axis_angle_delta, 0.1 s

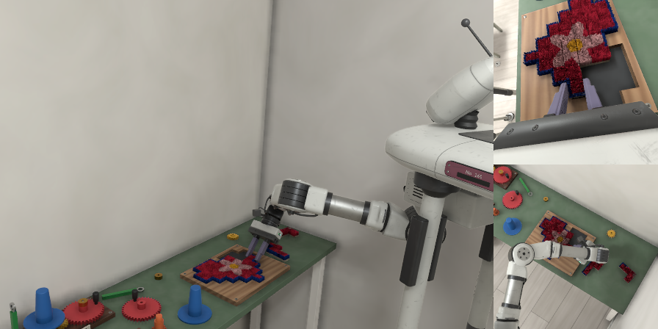R 716 249 31, -26 62 -74, 92 40 0, 29. Base. Camera -539 1036 814, 83 -48 -29, -49 -87 6

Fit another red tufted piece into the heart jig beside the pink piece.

rotation: -0.04 0.96 0.29 0.1; gripper: 4.4
base: 0.0 0.0 0.0
